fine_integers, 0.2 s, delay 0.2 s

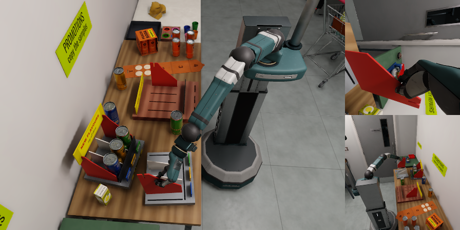R 702 -517 1154, 7 -70 -71, 100 9 1, 1, tips 15 38 124, 24 54 126, 6 54 125. Base. Camera 1126 -438 2110, -62 -3 -78, -4 100 -1
70182,-51729,115384,16773,18226,-6706,107,1509,3801,12433,2359,5377,12586,615,5440,12508,0,0,0

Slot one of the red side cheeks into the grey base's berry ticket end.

70041,-51991,111816,17019,18040,-6541,0,1584,4429,12238,2264,4934,12390,583,5164,12383,-3,0,-2
